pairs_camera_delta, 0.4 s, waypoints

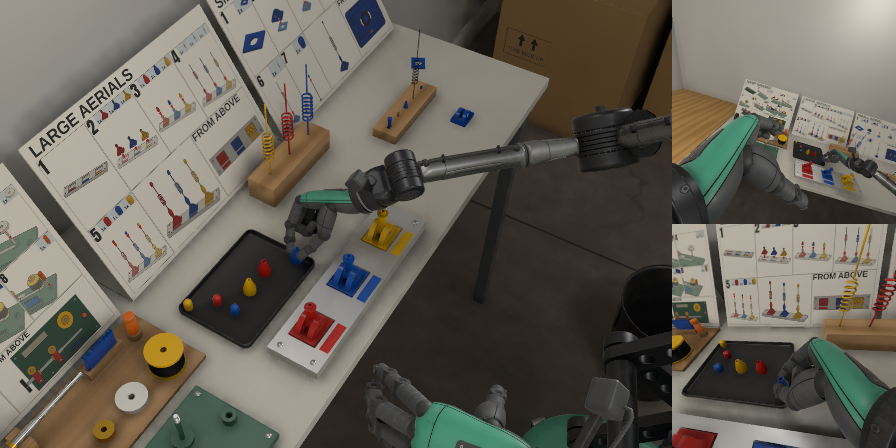R -65 42 1349, -43 87 24, -75 -50 43, 1, tips 15 35 123, 16 57 125, 7 44 71, -9 40 63, -21 39 56. L 101 159 801, -4 -25 97, 98 15 8, 96, tips 15 12 123, 21 -106 124, 4 -106 125, -13 -107 122, -28 -104 102. Base. Camera 1081, 0 -65 -76

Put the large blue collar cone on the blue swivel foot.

R: position x=+26 y=-15 z=-41 grip=-1 thumb thumb_x=+1 thumb_y=+12 thumb_z=-3 index index_x=+2 index_y=-12 index_z=-4 middle middle_x=+0 middle_y=+0 middle_z=-5 ring ring_x=+0 ring_y=+0 ring_z=-4 little little_x=+0 little_y=+1 little_z=-3 | L: position x=+0 y=+0 z=+0 | base forward=+0 left=+0 turn_left=+0.0
